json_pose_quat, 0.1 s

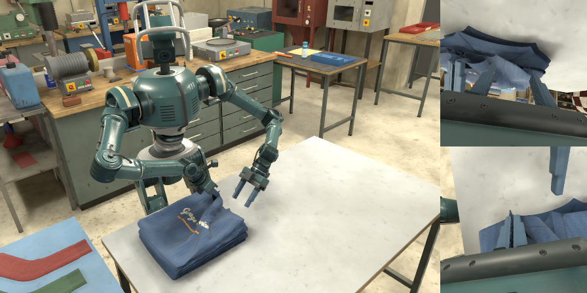R 329 4 883, 2 56 -83, 100 -1 1, 3. L 442 46 895, 0 -68 -73, 100 0 0, 62. Base. Camera 1274 -654 1724, -71 52 -48, 61 79 -4
{"right": {"position": [0.329, 0.004, 0.883], "rotation": [0.202, -0.677, -0.675, -0.213], "gripper": 0.003}, "left": {"position": [0.442, 0.046, 0.895], "rotation": [0.261, 0.657, 0.658, -0.260], "gripper": 0.062}, "base": [0.000, 0.000, 0.000]}

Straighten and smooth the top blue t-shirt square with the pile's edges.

{"right": {"position": [0.329, 0.003, 0.882], "rotation": [0.227, -0.667, -0.670, -0.233], "gripper": 0.000}, "left": {"position": [0.433, 0.035, 0.892], "rotation": [0.265, 0.655, 0.657, -0.264], "gripper": 0.044}}
